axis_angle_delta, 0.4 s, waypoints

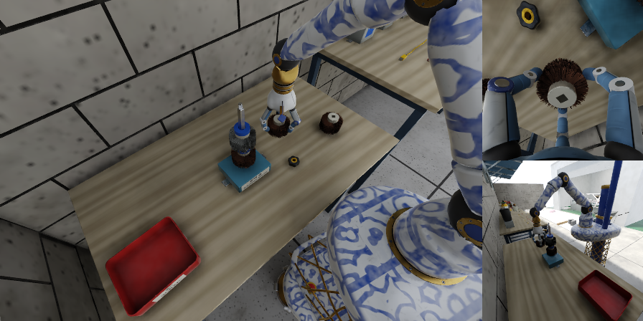R 552 70 96, -1 -1 -100, 87 49 -1, 71, tips 0 -44 147, 37 22 147, -38 22 146. Base. Camera 114 390 669, 52 -20 -83, -42 -90 -5

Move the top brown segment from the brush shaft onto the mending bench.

position: 0.0 -0.2 -3.6; rotation: 0.34 -0.67 -0.66 0.5; gripper: 5.7; thumb: 0.0 1.6 -0.3; index: -1.9 -1.1 -0.5; middle: 1.9 -1.3 -0.6
base: 0.0 0.0 0.0
